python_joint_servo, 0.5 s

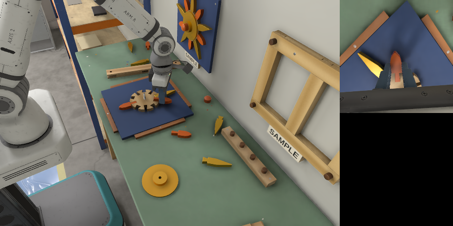R joints 15 24 114 0 42 26, 519 -127 41, -1 0 -100, -66 -75 1, 21. Torso joints 449. Camera 192 -730 639, 36 61 -70, 86 -51 0
arm.servo_j([0.270, 0.427, 1.988, -0.004, 0.729, 0.449])
arm.gripper.move(0.021)
torso.move(0.449)

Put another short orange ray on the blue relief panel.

arm.servo_j([0.270, 0.434, 1.990, -0.004, 0.719, 0.449])
arm.gripper.move(0.000)
